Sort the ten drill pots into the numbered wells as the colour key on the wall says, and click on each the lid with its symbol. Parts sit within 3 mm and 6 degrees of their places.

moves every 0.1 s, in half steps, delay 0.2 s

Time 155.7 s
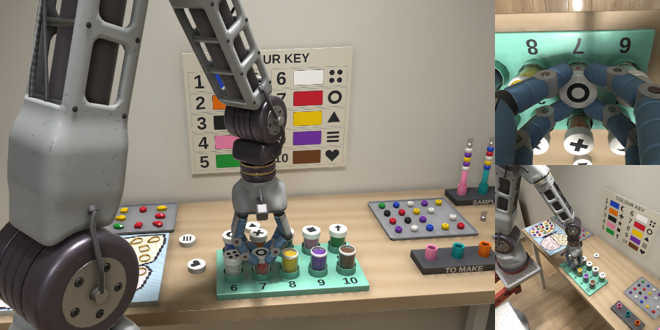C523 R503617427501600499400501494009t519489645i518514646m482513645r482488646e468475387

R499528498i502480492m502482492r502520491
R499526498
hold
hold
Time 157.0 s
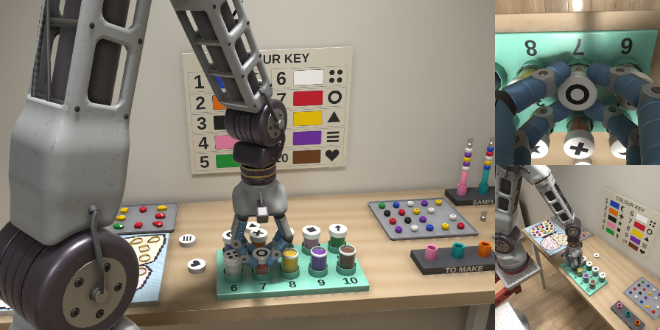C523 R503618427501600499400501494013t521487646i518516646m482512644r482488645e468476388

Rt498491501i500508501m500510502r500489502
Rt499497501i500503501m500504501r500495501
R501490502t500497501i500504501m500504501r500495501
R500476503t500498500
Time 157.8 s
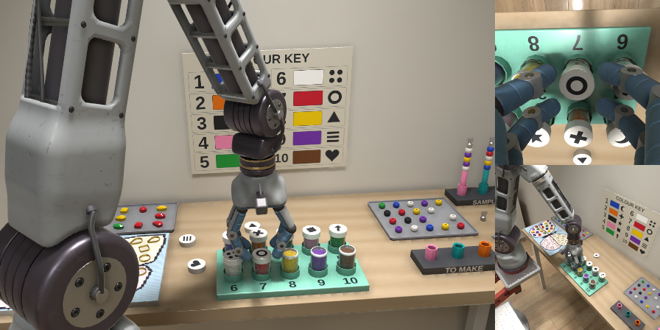C523 R502613429502600499400501494036t518474646i518526647m482525646r482475647e465475385

R492502599
R492518599
R493532596
R493540593503500500500
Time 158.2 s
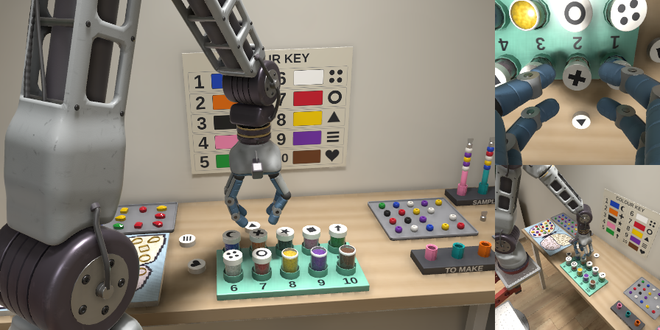C523 R501606443501600499400501494037t518474646i518526647m482526646r482474647e465476390

R493546586
R494550573
R497546554501500502500
R499538533
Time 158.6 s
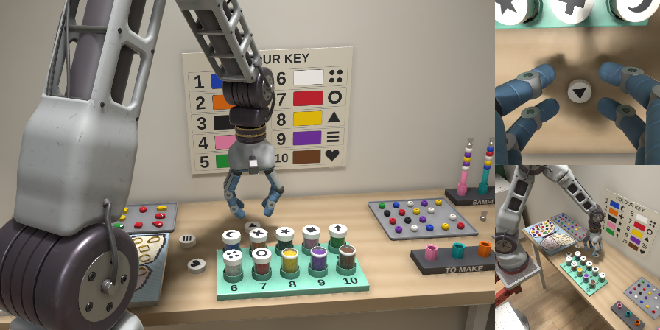C523 R500614465501600499400501494037t518474646i518526647m482526646r482474647e469483407

R499524516
R499512506
hold
hold
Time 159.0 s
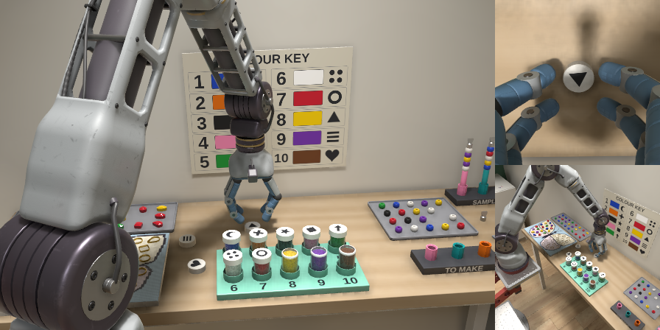C523 R499623473500600499400500494037t518474646i518526647m482526646r482474647e472489416

R499502498
R499518498t500503500i500496500m500497500r500504500
R499536498t500504500i500495500m500496500r500505500
R500536500t500504500i500495500m500496500r500505500
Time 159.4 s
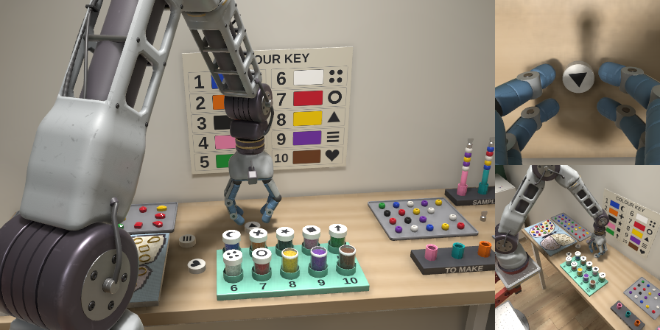C523 R499623473500600500400500494037t518474646i518526647m482526646r482474647e472489416

R500526500t500504500i500495500m500496500r500505500
Rt500504500i500495500m500496500r500505500
Rt500504500i500495500m500496500r500505500
Rt500504500i500495500m500496500r500505500
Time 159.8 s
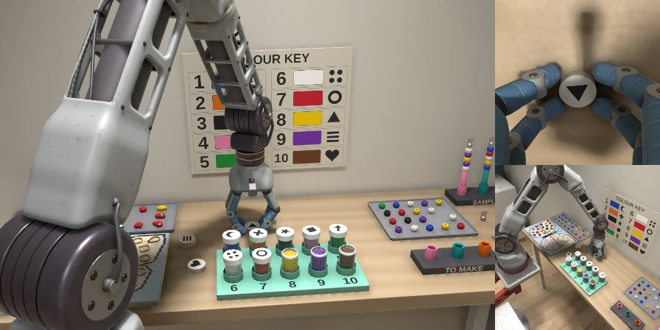C523 R499630473500600500400500494026t518479646i518521646m482522646r482479647e474492420

Rt500504500i500495500m500496500r500505500
Rt500504500i500495500m500496500r500505500
Rt500504500i500495500m500496500r500502500
R500504500t501500500i500499500m500499500
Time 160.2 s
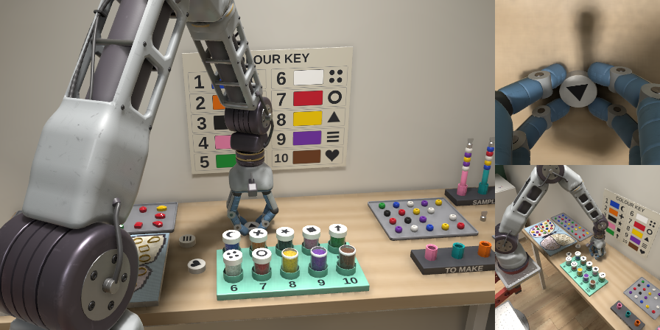C523 R499630473500600500400500494017t518484646i518517647m482518646r482484647e474492420

Rt500503498i500493497m500494497r500507497
R500500500t500508497i500487495m500488495r500514494
R502482496t500511495i500483493m500484493r500518492
R503458488i500485494m500487495r500516493
R512438469
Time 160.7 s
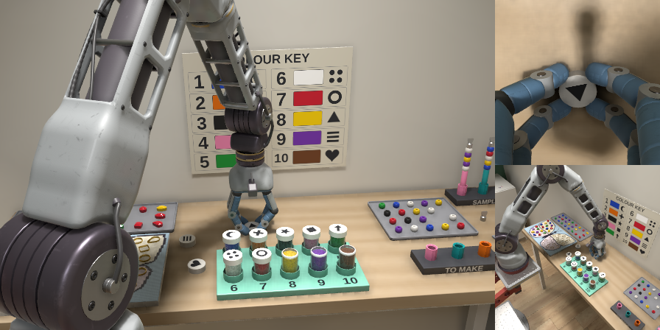C523 R499630473500600500400500494012t519486646i518514646m482515645r482487646e474492420

R520432446t499508497
R528436429t499507497r500515494
R529448420
R533460415
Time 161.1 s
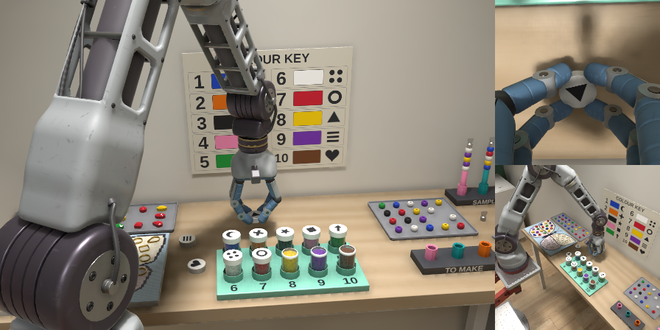C523 R500621469500600500400500494010t519488645i518514646m482513645r482487646e471486410

R532468411
R534476410
R534484410
R533496415
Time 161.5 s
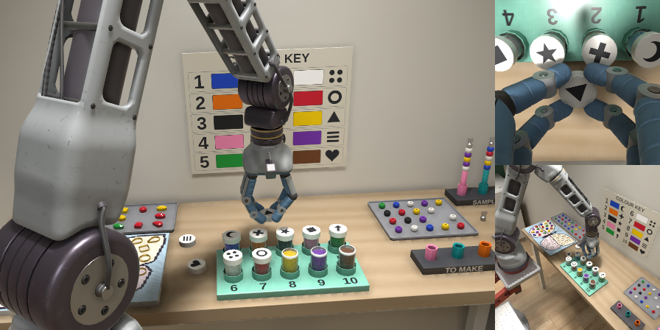C523 R508609450500600500400500494010t519488645i518513646m482513645r482487646e470479395

R527506424
R520516446
R512520469
R505516487
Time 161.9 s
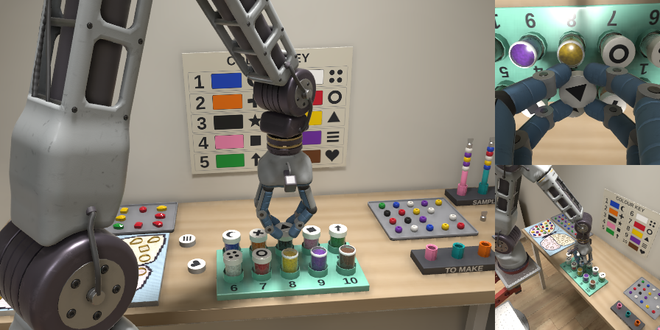C523 R514608432500600500400500494010t519488645i518513646m482513645r482487646e469476385

hold
hold
hold
R501508502502500503500t499511496i501481491m501483493r501520491
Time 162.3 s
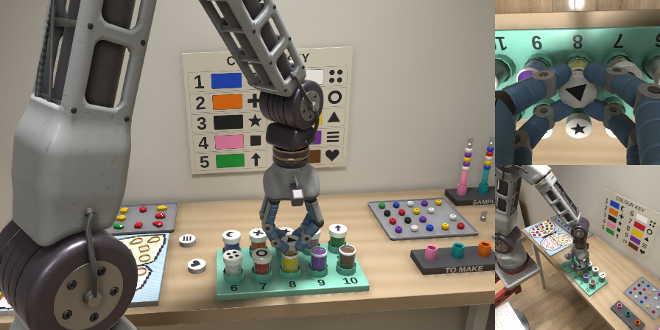C523 R516611428500600500400500494010t519488645i518513646m482513645r482487646e471476385

R501518502505500507500t499511495i501480490m501482492r501521490
R500522500i501480490m501482492r501522490
R499520498t499511495i501480491m501482492r501521490
R500518500
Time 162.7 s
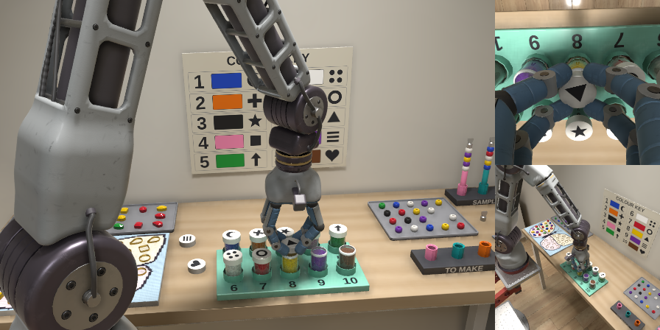C523 R516613428497600502400497494008t519488645i518513645m482513645r482488646e473477386

R500516500498500501500
R498510501
hold
R500500500
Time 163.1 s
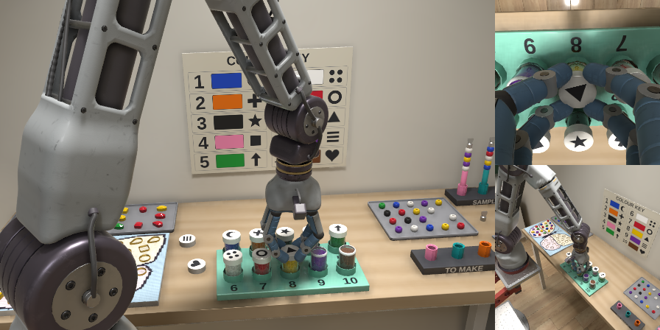C523 R515617428497600501400497494008t519488645i518513645m482513645r482488646e475478388

Ri501480491m501482492r501521490
R500502500i501480491m501482492r501521490
R500510500i501480491m501482492r501521490
R499518498i501480491m501482493r501521490
R499526498i501480491m501482492r501521490
R499530498
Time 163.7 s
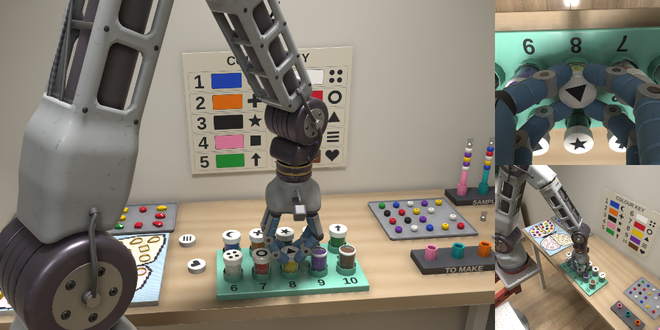C523 R515617428497600501400497494008t519489645i518513645m482513645r482488645e476478389

R497528500
hold
hold
R499508498t499509496i500481492r500519492
